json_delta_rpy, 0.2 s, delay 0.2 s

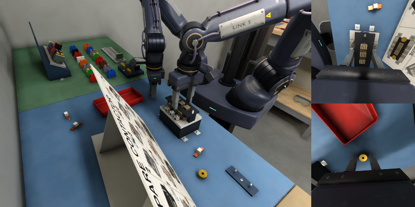R 373 -152 20, -1 0 -100, -55 -83 0, 37. L 419 49 106, 0 0 -100, 99 -16 0, 53. Camera 834 342 479, -55 -56 -61, -74 67 5

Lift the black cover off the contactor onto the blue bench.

{"right": {"position": {"x": 0.0, "y": -0.1, "z": 1.2}}, "left": {"position": {"x": -0.3, "y": -0.1, "z": 22.7}, "grip": 0.41}}
